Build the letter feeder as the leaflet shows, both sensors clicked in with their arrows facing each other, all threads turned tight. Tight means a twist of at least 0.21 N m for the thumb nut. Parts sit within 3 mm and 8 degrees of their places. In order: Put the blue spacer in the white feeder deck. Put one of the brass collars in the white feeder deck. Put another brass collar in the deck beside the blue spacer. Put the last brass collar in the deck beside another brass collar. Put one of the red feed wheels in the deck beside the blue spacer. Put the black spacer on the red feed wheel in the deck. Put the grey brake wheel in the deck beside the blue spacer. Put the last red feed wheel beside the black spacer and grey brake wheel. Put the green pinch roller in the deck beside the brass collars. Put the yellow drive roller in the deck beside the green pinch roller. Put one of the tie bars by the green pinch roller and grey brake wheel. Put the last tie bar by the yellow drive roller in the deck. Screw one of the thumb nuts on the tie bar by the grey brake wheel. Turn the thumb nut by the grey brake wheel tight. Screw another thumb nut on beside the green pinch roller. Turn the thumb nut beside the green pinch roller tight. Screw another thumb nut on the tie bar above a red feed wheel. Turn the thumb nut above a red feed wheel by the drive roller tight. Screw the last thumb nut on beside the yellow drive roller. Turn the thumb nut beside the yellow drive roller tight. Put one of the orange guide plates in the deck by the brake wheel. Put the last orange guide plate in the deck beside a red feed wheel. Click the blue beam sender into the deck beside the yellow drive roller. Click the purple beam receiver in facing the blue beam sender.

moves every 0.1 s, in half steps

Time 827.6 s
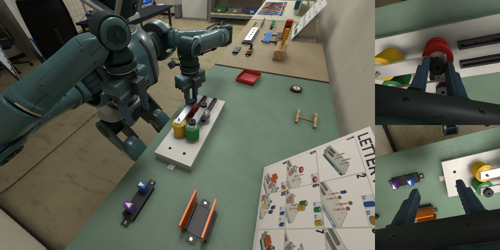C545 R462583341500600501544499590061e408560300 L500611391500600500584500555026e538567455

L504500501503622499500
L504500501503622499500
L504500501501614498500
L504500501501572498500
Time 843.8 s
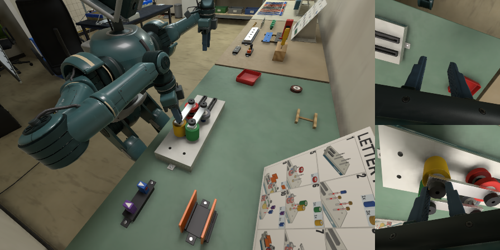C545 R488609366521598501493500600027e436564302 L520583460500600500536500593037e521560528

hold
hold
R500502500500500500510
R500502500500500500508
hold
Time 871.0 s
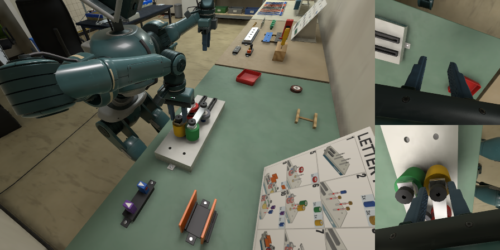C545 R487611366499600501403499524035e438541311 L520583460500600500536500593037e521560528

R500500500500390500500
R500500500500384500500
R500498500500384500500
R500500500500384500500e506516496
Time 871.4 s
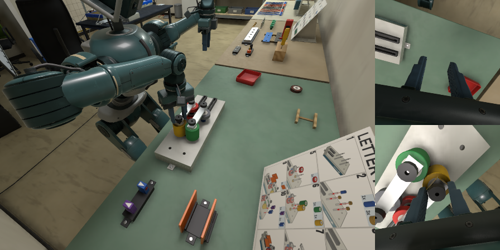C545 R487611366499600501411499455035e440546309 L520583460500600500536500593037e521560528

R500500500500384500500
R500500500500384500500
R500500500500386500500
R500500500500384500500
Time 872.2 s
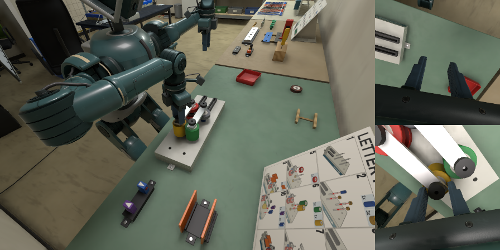C545 R487610366499600500563501422035e442554307 L520583460500600500536500593037e521560528

R500500500500384500500
R499500502500384500500
R500502500502384501500e501514496
R500500500502382501500
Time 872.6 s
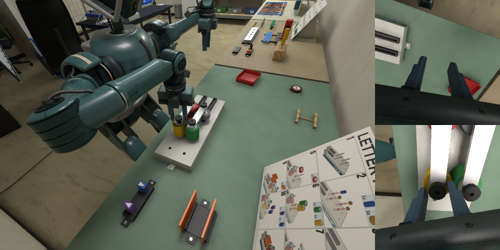C545 R487611366499600500600501494035e442557306 L520583460500600500536500593037e521560528

R500500500500384500500
R500500500500392500500
R500500500500430500500
hold
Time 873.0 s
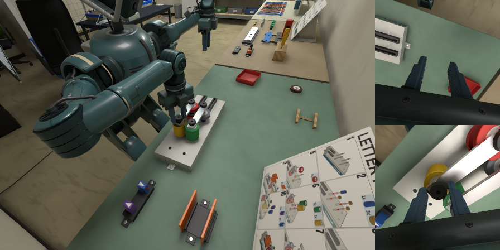C545 R487611366499600500579501561035e443560306 L520583460500600500536500593037e521560528

R500500500500496500500
hold
hold
R500500500500502500465
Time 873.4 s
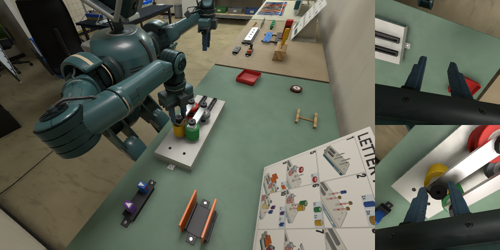C545 R487611366499600500578501563034e443560306 L520583460500600500536500593037e521560528

hold
R500500500500500500500
R498500499
R498500499500508500500
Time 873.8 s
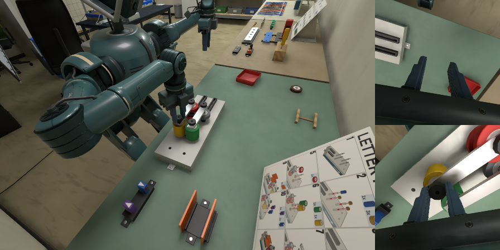C545 R487611366499600500578500562027e443560306 L520583460500600500536500593037e521560528

R498500499500546500500e496488501
R498500499499588502500
R496500499499612502500 L500500500
R496500501499618502500e495482503
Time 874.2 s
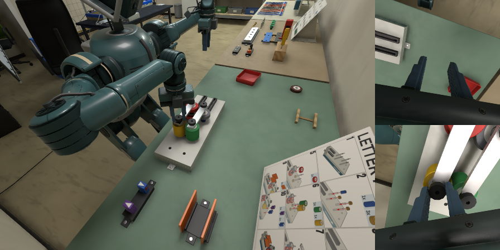C545 R487611366499600500600501504027e443558306 L520583460500600500536500593037e521560528

R496500501499616502500
R497500501499616502500
R497500501499616502500e496478505
R497500503499616502500
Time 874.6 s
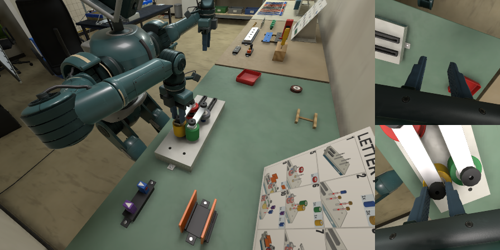C545 R487611366499600500569501428027e442554307 L520583460500600500536500593037e521560528

R497500503499616502500
R499500504499612502500
R499500502499598502500e498482506
R499500502502582501500
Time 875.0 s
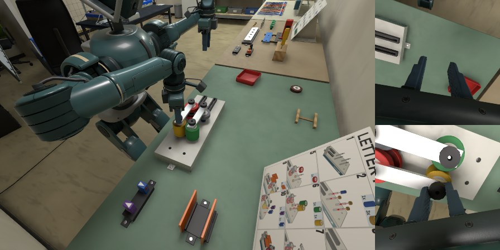C545 R487611366499600500501500400027e441551308 L520583460500600500536500593037e521560528

R499500502500562500500
R499500502500550500500
R499500502500536500500
R499500502502526501500
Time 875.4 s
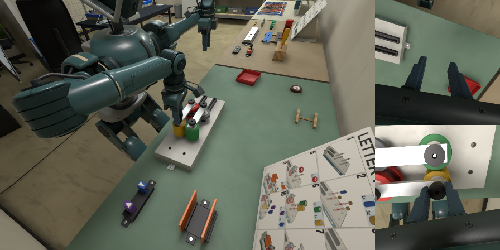C545 R487611366499600500469500405027e441549308 L520583460500600500536500593037e521560528

R499500502502516501500
hold
hold
R499500502500502500510
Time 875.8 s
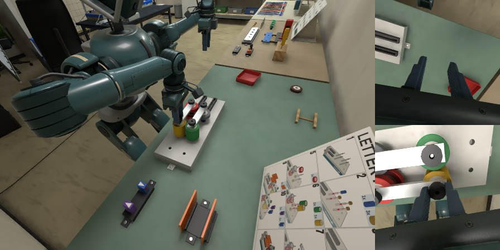C545 R487611366499600501465500406027e440549308 L520583460500600500536500593037e521560528

hold
hold
hold
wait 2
R502476501
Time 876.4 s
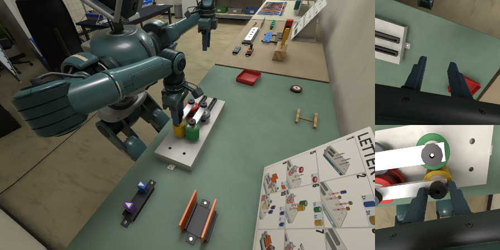C545 R487611367499600501464500407037e441549308 L520583460500600500536500593037e521560528

R502452494500496500500
R505444466500478500500e470486494
R506456432500460500500
R507482410500448500500
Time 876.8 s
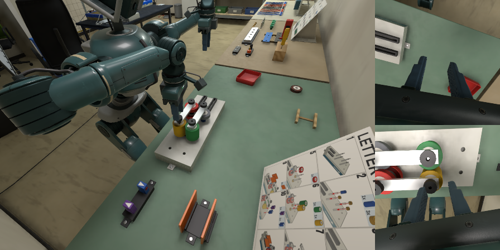C545 R488601360499600501478501402037e435547307 L520583460500600500536500593037e521560528

R509504398500442500500
R510516394499440502500
R512522390498438499500
R510524394498438499500
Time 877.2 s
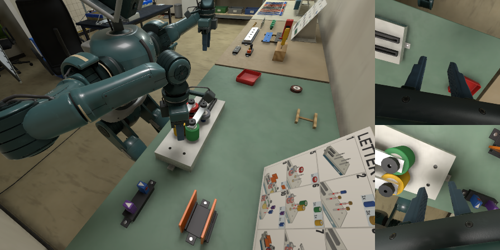C545 R490602341499600501515501401037e426556302 L520583460500600500536500593037e521560528

R509524393498438499500e470524490
R510524394500440500500
R510524394500440500500
R510524394497438501500
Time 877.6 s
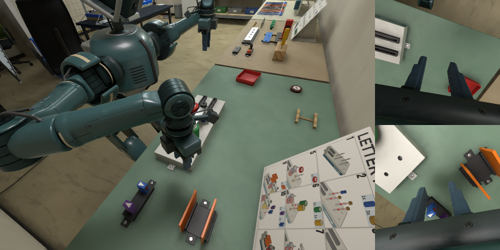C545 R492608315499600502561502421037e420561300 L520583460500600500536500593037e521560528

R509522398498440499500
R508520412500450500500
R507516430498460499500
R505510453498470499500
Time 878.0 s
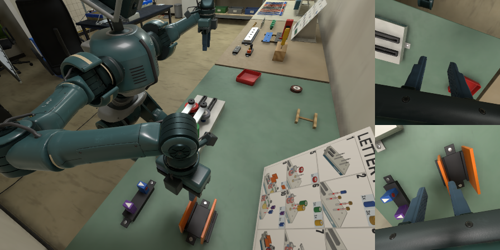C545 R494612297499600501585502448037e420564299 L520583460500600500536500593037e521560528

R505506468498480499500
R503504484500490500500
R502502494
hold
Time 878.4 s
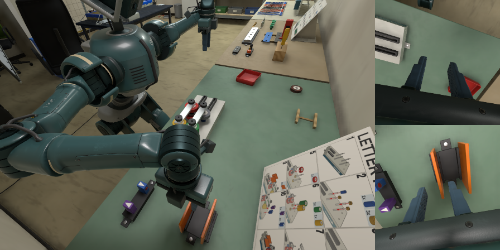C545 R495613293499600501590501456037e421565299 L520583460500600500536500593037e521560528

hold
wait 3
R501500503
hold
hold
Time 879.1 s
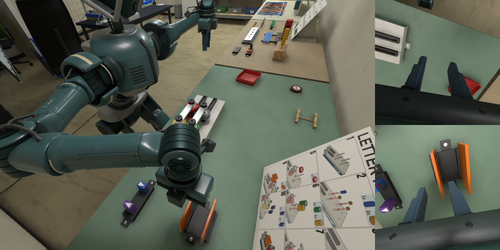C545 R495613293499600501590501456037e421565299 L520583460500600500536500593037e521560528

hold
R504516501500500500485
R507536504498500499500
R505550504e504506499
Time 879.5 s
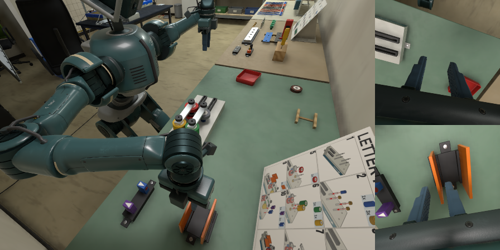C545 R496618293499600500590501456023e422566299 L520583460500600500536500593037e521560528

R502554501e503510499
R500548500
R498540499
R498526499
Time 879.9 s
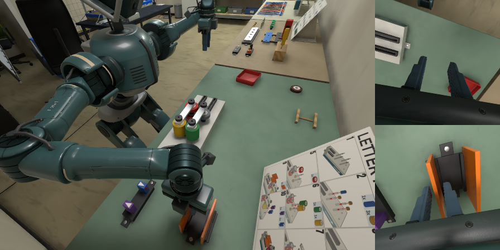C545 R496627293499600500590501456022e422568299 L520583460500600500536500593037e521560528

R500514500
R500506500
R500504500
hold
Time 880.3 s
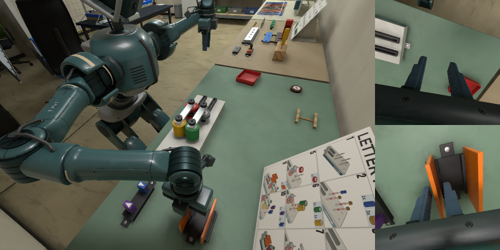C545 R496629293499600500590501456022e422569299 L520583460500600500536500593037e521560528

hold
hold
R500498500500498500478
R500496500502498501500
hold
